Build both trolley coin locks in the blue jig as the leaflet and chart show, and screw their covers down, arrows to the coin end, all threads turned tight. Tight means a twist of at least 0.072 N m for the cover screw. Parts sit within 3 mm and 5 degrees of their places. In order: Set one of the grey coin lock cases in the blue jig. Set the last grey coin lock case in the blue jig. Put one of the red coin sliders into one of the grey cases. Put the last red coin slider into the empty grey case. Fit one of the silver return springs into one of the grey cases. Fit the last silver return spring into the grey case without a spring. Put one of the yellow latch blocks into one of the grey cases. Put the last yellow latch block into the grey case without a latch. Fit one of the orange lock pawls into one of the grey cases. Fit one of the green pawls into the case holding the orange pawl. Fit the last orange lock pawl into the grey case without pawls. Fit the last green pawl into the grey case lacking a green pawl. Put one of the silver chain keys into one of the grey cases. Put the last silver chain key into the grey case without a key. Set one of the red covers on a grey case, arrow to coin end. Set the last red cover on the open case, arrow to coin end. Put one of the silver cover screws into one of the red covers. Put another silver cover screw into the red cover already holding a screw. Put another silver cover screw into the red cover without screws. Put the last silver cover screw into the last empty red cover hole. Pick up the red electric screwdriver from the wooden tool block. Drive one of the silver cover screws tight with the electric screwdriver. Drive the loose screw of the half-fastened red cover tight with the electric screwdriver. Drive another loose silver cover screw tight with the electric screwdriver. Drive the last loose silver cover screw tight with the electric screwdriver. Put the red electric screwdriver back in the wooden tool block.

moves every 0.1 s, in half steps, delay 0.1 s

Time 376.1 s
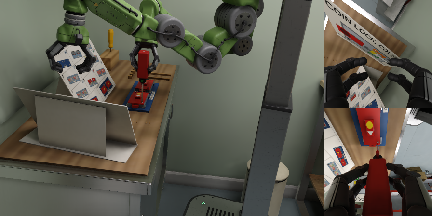C524 R487602585493587451599501488035t518474646i518525646m482525645r482475646e554589636 L433583507487599495408486463045t518531631i518470631m482470631r482529630e507552534

hold
hold
hold
hold
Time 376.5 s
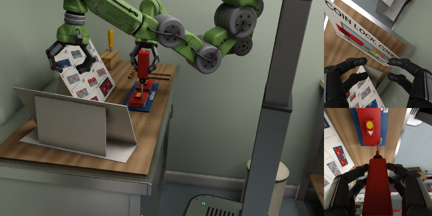C524 R487602585493587451599501488035t517474646i518525645m482526645r482475646e553589636 L433583507487599495408486463045t518531631i518470631m482470631r482529630e507552534

Rt501536483i500455476
hold
hold
hold
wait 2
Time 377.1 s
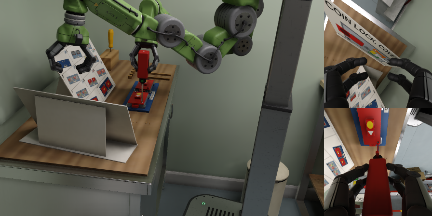C524 R487602585493587451599501489035t518474646i518525645m482525645r482475646e553588636 L432583507487599495408486463045t518531631i518470631m482470631r482529630e507552534

hold
R503502501
R503498501
R503496501500496500500
R503496501500486500500
R501496502500480500500
R501496502500480500500i499454474m499453473r499548469
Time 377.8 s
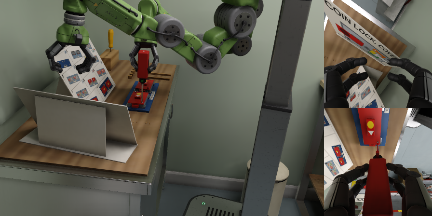C524 R487601585497587451600501496035t518475646i518525646m482525645r482475646e552586636 L432583507487599495408486463045t518531631i518470631m482470631r482529630e507552534

R503494501498486501500
hold
R505492502
R505488502
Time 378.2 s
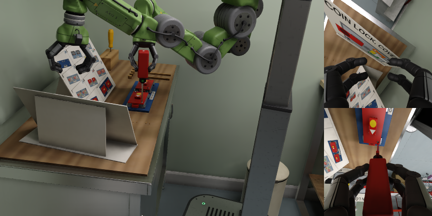C524 R487601585502587451600500504035t518475646i518525646m482525646r482475646e551584636 L432583507487599495408486463045t518531631i518470631m482470631r482529630e507552534

hold
hold
hold
R503486501
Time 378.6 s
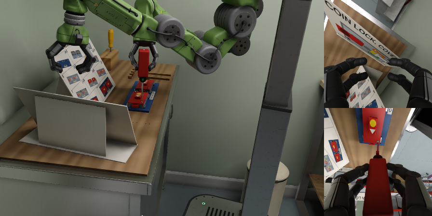C524 R487600585501587450600501504035t518475646i518525646m482525645r482475646e551584636 L432583507487599495408486463045t518531631i518470631m482470631r482529630e507552534

R503474503500502500500
R499456504502506499500
R496444512504510499500
R484434533508516497500
